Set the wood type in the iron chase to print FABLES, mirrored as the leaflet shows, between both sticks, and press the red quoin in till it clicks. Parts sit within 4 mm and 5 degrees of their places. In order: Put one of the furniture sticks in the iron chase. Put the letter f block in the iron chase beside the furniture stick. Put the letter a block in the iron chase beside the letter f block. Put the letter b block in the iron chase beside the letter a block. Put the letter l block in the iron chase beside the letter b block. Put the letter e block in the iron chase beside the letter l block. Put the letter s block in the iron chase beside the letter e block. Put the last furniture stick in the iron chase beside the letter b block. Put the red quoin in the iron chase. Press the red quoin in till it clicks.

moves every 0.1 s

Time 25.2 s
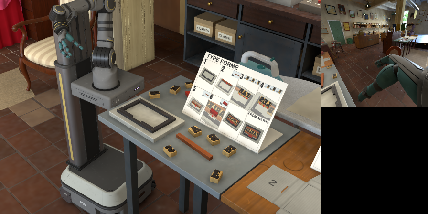C532 R412684648568566468464491407081t513490603i518589604m503590605e432667752

R501500499
hold
Re508498495
Re512497491
hold
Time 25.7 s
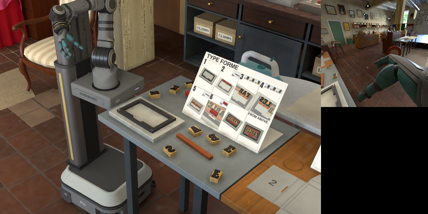C532 R412684648568566468464491407081t513490603i518589604m503590605e434667750

hold
hold
hold
B498496504
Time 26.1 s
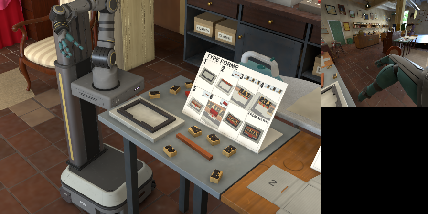C532 R412684648568566468464491407081t513490603i518589604m503590605e435667749

B494487511
B489476520
B485467528
B482458535
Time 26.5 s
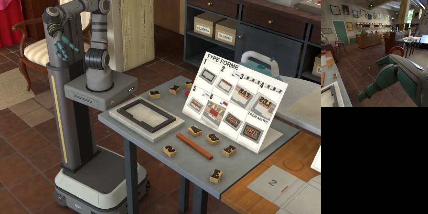C532 R407684642570566472470491405081t513490603i518589604m503590605e426667745

B479450542
B476444547
B474439551
B474436553
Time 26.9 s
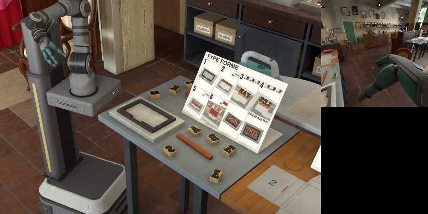C532 R398684628573566482484491402081t513490603i518589604m503590605e404667734

B474435555
B474436554
B474438552
B476443548
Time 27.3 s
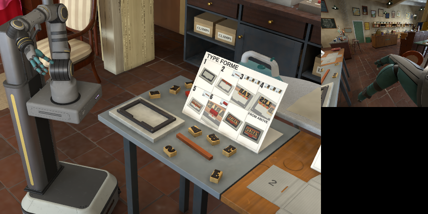C532 R390684610575566494499491400081t513490603i518589604m503590605e380667716

B478449543
B481457536
B485465529
B489475521
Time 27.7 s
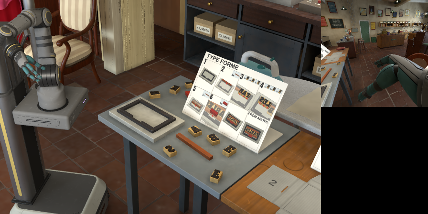C532 R387684598575566501509491401081t513490603i518589604m503590605e365667701

B493486513
B498494506
B501494505
B501489509
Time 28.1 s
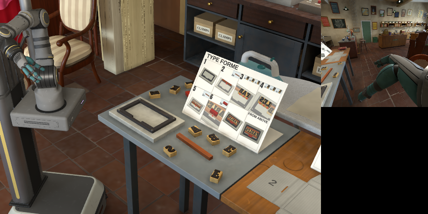C532 R388684596575566503511491401081t513490603i518589604m503590605e362667697

B501481516
B502473522
B504466528
B505460534
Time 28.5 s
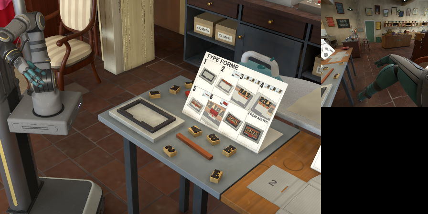C532 R392684587574566508518491402081t513490603i518589604m503590605e360667687

B505454539
B506449544
B507443549
B507438553
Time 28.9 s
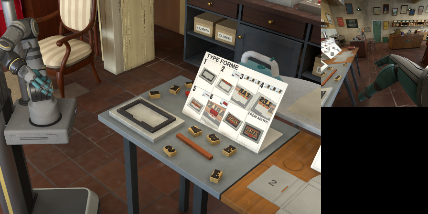C532 R404684571573566518531491405081t513490603i518589604m503590605e358667667

B508434556
B508432558
B509429560
B509427562
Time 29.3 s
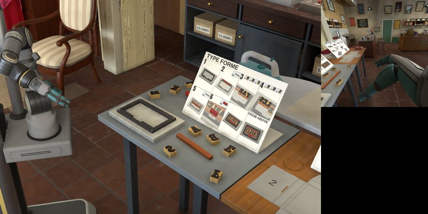C532 R420684551569566530547491412081t513490603i518589604m503590605e359667639

B510425564
B510425564
B510425564
B510427563
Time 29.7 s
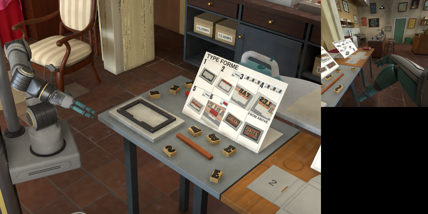C532 R443684534562566542562491422081t513490603i518589604m503590605e366667609

B509428561
B509431559
B508434557
B508437553
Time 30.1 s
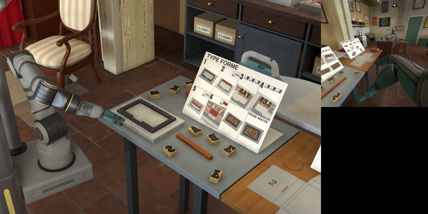C532 R465684523554566552574491434081t513490603i518589604m503590605e377667583

B507442549
B506447545
B505453541
B504458536
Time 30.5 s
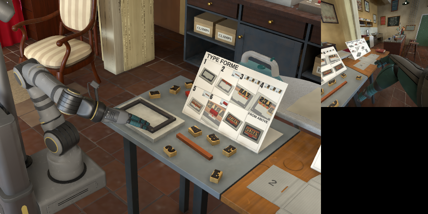C532 R483684516547566558582491444081t513490603i518589604m503590605e389667565

B504465530
B503472524
B502479518
B501486512
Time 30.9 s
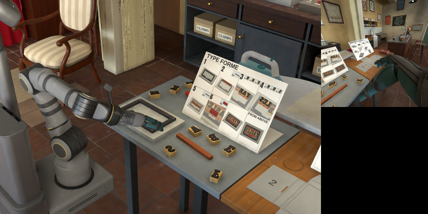C532 R493684514543566561586491449081t513490603i518589604m503590605e396667555

B500493505
hold
hold
hold
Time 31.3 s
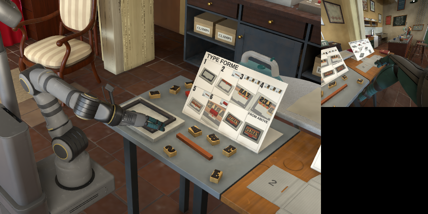C532 R494684514543566561586491450081t513490603i518589604m503590605e398667554

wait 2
R503501501499499501500
R510504504497496502500
R522509509493492504500
R535515517490486506500
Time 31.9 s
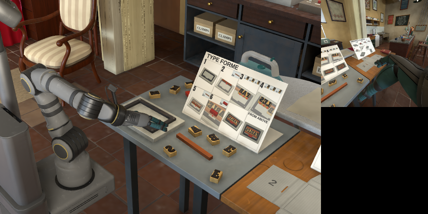C532 R496686515538569561588492454081t513490603i518589604m503590605e400666552

R547522526486480507500
R556530536484475507500
R561538547482470506500
R562545559483466505500
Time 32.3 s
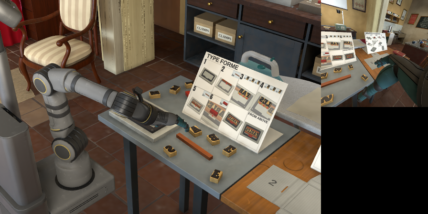C532 R514696527514583554598494483081t513490603i518589604m503590605e415662544

R559550569484462504500
R553553577486462502500
R543554580489463501500
R532551578493466499500e555517500
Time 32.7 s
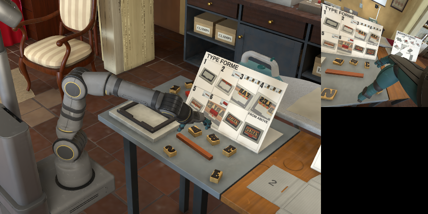C532 R533715552488592538595500531081t513490603i518589604m503590605e439664541

R522545571496470498500
R514537558498476498500
R508527543499483498500
R504516526500490499500
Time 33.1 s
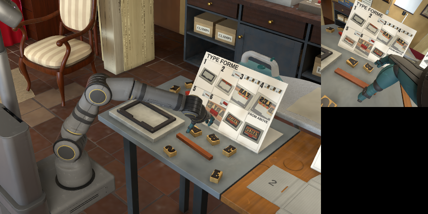C532 R539730574478593528580501560081t513490603i518589604m503590605e453670542

hold
R500501504
hold
hold
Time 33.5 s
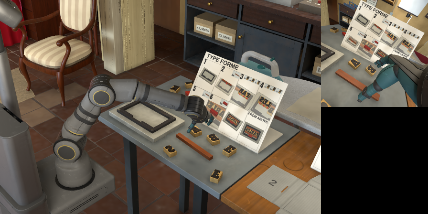C532 R539732577478594527578500563081t513490603i518589604m503590605e455671543

hold
R500502500t500504501i500497501m500496500
R500505500t500509501i500491501m500491500
R500509501t500511501i500489501m500488500
R500512502t500513500i500488500m500488500
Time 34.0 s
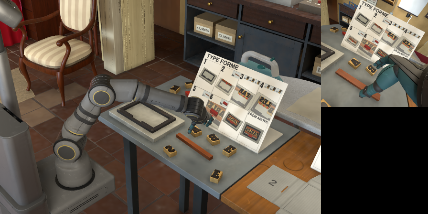C532 R539733577478594528578500563070t513498605i518580606m503581605e455671543

R500514503t500511500i500490500m500488500
R499515503t500511500i500489500m500488500
R499515503t500511500i500489500m500488500
R499515503t500505500i500496500m500495500
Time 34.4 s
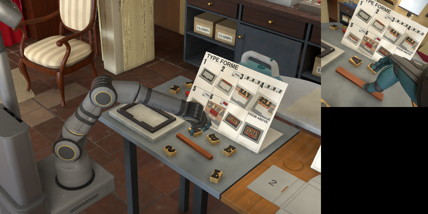C532 R539738578478593528578500563043t513511605i518567606m503566605e456672543

R500515503t500503500i500495500m500496500
R500515503t500499500i500498500m500499500
R499515503t500509499i500492499m500496499
R499515503t500501500i500499500m500499500
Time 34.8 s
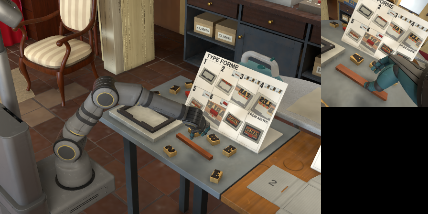C532 R538744579478593528578500563034t513515605i518562605m504563605e457673543

R499515503t500507499i500496499m500497499
R500515504t500499500i500502500m500501500
R499516504i500502500
R498517505
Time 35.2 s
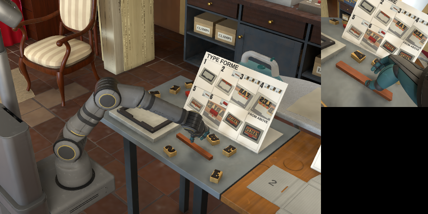C532 R538750581478593528578500563031t513518604i518561605m504562605e459674543

R497520505499500499500
R496522506
R496519505
R497514504
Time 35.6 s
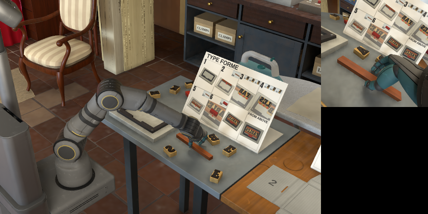C532 R537757583478594527578500563032t513517604i518562605m504562605e461676543

R499507502
hold
hold
hold
Rt500505500i500495500m500496500
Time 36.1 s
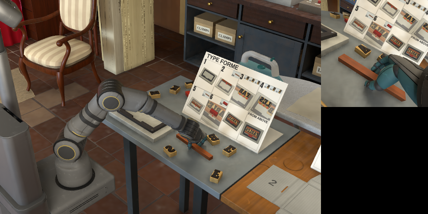C532 R536759583478594527578500563032t513517604i518562605m504562605e461676543

hold
Ri500495500m500496500
Rt500504500i500495500m500496500
Ri500495500m500496500
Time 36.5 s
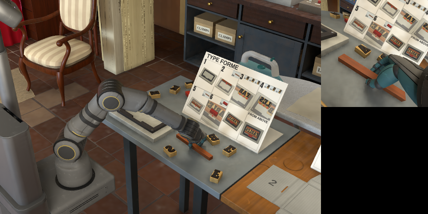C532 R536759583478594527578500563021t513523604i518555605m504557605e461676543

Rt500504500i500495500m500496500
Ri500499500m500496500
Rt500499500m500496501
Rt500502499i500497499m500501500
Rt500508498i500493498m500499499
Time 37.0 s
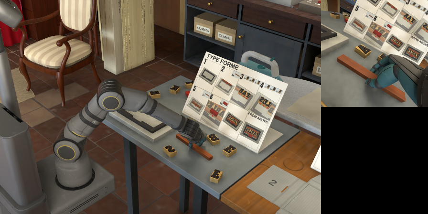C532 R536759583478594527578500563018t513523604i518553605m504554605e461676543

Rt501513496i500491497m500498498
Rt501510497i500494498m500498499
R500497500i499494498
R500493501i499493498
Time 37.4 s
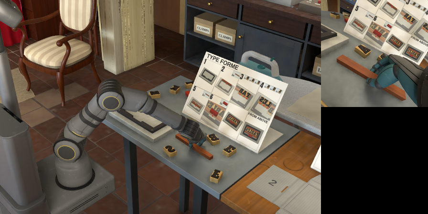C532 R536759583478594527578500563016t513525604i518553605m504554605e461676543

R498485503t501510498
R495476507m500497499
R488469514
R481465522500499501500i500492498
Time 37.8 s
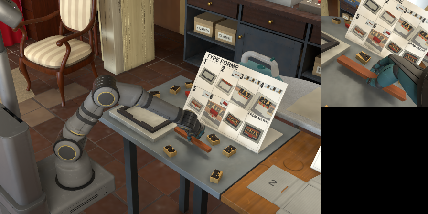C532 R534750586479594527578500563016t513525604i518553605m504554605e457673544

R474467530500498501500t501511497
R469473537t501512496i499491497
R465482542500498500500t502513496
R462490546501497500500
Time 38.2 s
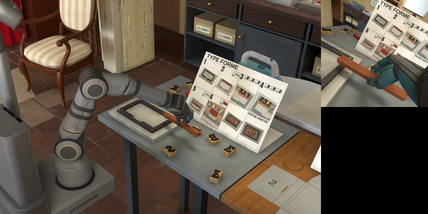C532 R522741600478594526576500565015t513525604i517552605m503554605e447667547

R461495547m500496499
R460498548500497501500
R459500548500497501500
R460502548
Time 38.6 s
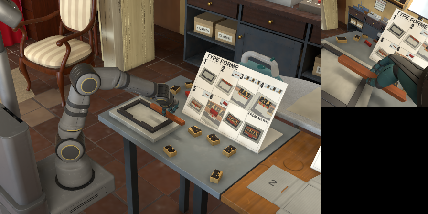C532 R507740617476594526574500567015t513525604i517553605m503553605e440665550

R461504546501498500500
R462507544500498500500
R466510539500498500500
R473513532500498500500
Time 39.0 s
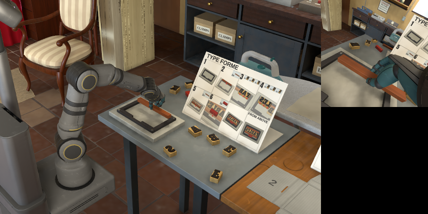C532 R494743633476594525572500569015t513525604i517553605m503553605e437664553

R482513522
R490511513
R496508506
hold
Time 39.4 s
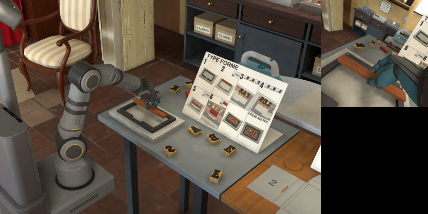C532 R490747638475594525572500570015t513525604i517553605m503553605e438665556

hold
hold
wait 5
R501501499499500499500
R502502500497500498500
